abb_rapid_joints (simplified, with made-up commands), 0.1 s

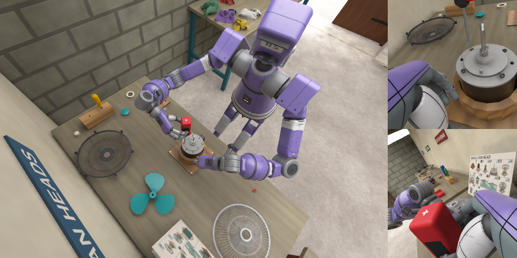R joints 63 36 -26 87 113 -88 8, 438 -91 302, -67 57 -49, 64 76 1, 36, tips 14 19 124, 21 70 125, 4 71 125, -12 72 122. L joints 53 34 -38 108 66 -79 0, 427 61 135, -26 -11 -96, -61 79 8, 46, tips 15 -16 124, 24 -77 126, 6 -77 126, -10 -40 66. Torso joints 484. Base. Camera 760 199 1040, -41 -30 -86, -69 72 8
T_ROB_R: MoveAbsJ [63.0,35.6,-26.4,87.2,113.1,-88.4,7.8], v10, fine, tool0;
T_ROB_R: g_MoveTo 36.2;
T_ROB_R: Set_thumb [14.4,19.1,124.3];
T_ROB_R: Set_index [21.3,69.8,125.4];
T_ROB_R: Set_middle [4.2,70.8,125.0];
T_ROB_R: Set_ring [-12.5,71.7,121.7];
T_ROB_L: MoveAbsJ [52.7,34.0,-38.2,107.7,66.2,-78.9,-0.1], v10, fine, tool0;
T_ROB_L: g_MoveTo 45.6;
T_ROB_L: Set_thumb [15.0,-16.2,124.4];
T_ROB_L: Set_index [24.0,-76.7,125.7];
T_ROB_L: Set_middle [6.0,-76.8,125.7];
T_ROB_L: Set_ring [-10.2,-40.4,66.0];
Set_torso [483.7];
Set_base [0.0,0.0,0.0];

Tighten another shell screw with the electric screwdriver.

T_ROB_R: MoveAbsJ [60.7,35.3,-27.1,95.6,108.1,-78.9,16.4], v400, fine, tool0;
T_ROB_R: g_MoveTo 21.0;
T_ROB_R: Set_thumb [16.9,51.4,114.3];
T_ROB_R: Set_index [20.1,52.0,119.5];
T_ROB_R: Set_middle [4.5,60.7,121.7];
T_ROB_R: Set_ring [-12.1,67.8,121.1];
T_ROB_L: MoveAbsJ [52.5,34.1,-38.2,107.6,66.2,-78.8,-0.2], v10, fine, tool0;
T_ROB_L: g_MoveTo 46.1;
T_ROB_L: Set_thumb [14.6,-16.2,124.4];
T_ROB_L: Set_index [23.9,-77.1,125.7];
T_ROB_L: Set_middle [5.9,-77.2,125.6];
T_ROB_L: Set_ring [-10.2,-40.4,65.4];
Set_base [0.0,-0.1,0.0];
